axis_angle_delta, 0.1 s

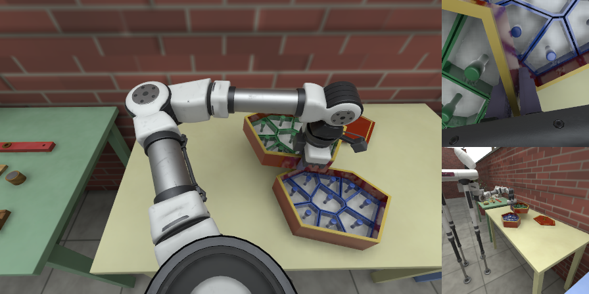R 573 -224 125, 10 -1 -100, -99 14 -10, 10. Base. Head 0 50. Camera 248 0 581, 64 0 -76, 0 -100 0

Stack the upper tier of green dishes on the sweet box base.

position: -4.2 -3.0 0.4; rotation: 0.00 -0.71 -0.71 2.8; gripper: 0.0
base: 0.0 0.0 0.0
